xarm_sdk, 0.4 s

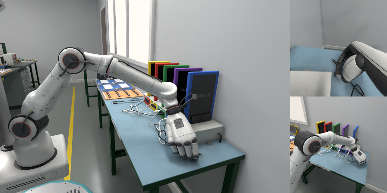R 669 -389 -1, 35 -7 -93, -44 -89 -10, 0, tips 24 53 155, 26 79 157, 9 62 105, -14 57 94, -31 55 84. Base. Camera 187 -812 452, 47 83 -30, 88 -48 2
arm.set_servo_cartesian([668.6, -389.3, -1.3, -174.1, -20.3, -28.4])
arm.set_gripper_position(0)
arm.move_thumb(24.3, 53.4, 154.6)
arm.move_index(26.1, 78.9, 156.6)
arm.move_middle(8.9, 61.6, 105.1)
arm.move_ring(-13.9, 57.3, 94.0)
arm.move_little(-30.6, 55.1, 84.4)
base.move(0.0, 0.0, 0.0)

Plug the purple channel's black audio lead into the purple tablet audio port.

arm.set_servo_cartesian([668.6, -389.6, -2.7, -174.0, -20.3, -28.4])
arm.set_gripper_position(2)
arm.move_thumb(25.3, 61.4, 150.8)
arm.move_index(27.5, 70.4, 152.8)
arm.move_middle(8.8, 61.7, 101.1)
arm.move_ring(-13.9, 57.3, 90.0)
arm.move_little(-29.6, 56.1, 80.4)
base.move(-0.1, 0.0, 0.0)
